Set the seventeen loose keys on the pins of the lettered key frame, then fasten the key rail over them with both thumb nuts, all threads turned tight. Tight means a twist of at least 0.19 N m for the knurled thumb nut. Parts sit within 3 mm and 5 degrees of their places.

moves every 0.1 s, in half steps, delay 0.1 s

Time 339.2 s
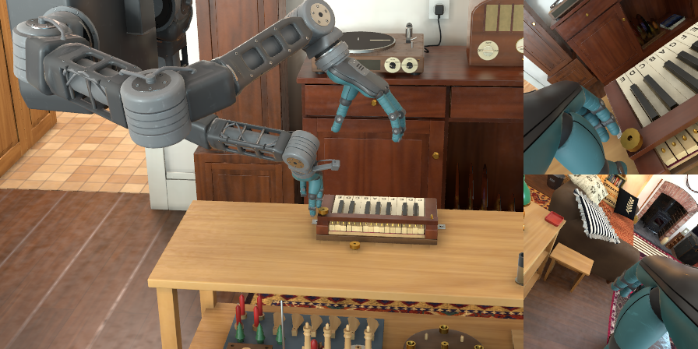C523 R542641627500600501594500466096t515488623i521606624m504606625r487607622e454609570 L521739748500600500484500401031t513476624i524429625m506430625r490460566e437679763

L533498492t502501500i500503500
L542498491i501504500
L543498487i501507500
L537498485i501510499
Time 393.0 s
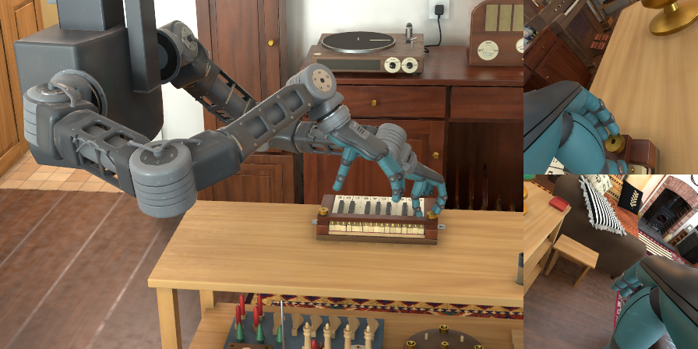C523 R542670627500600501594500466096t515488623i521606624m504606625r487607622e454639570 L592737737501600501410501457033t515476624i524430625m505426626r490460566e488691771

L514508462498492501500i500500499m501505499
L531510494498492501500i500498500m501505499
L547502533499492502500m500502499
L533496553500490500500
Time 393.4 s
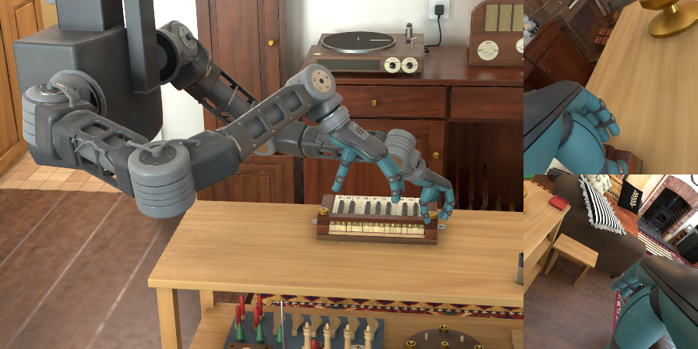C523 R542671626500600501594500466096t515488623i521606624m504606625r487607622e454639570 L597739733500600500413500452030t515476624i524431625m507431625r490460566e492690763

L502496546500490500500m500499500
L475504541500490500500
L463504538502490501500t496500500
L445508520502490501500t492500501
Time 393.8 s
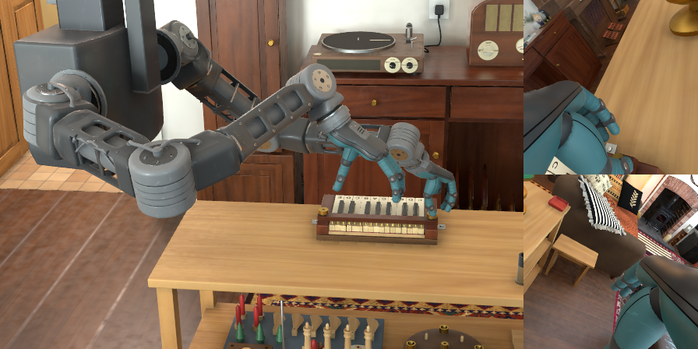C523 R542670626500600501594500466096t515488623i521606624m504606625r487607622e454639570 L598737741501600498416500446031t523477624i524430625m507430625r490460566e493689765

L433508494502492501500t489499500e464520526
L456506470499492502500t495500500e485512502
L497500466500490500500t500500499
L521498466500490500500t502500500
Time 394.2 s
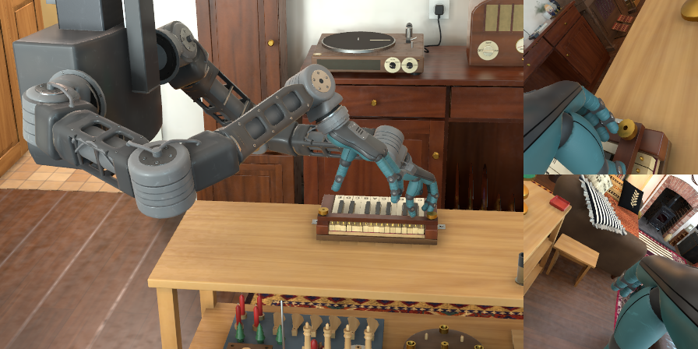C523 R542671627500600501594500466096t515488623i521606624m504606625r487607622e454639570 L588738741500600500420500439033t512477624i523427626m507430625r490460566e487692770

L525498459500492500500i501503499
L527500453498494499500
L522504458498494501500i502508499
L524504457496494499500i501506500m501500501
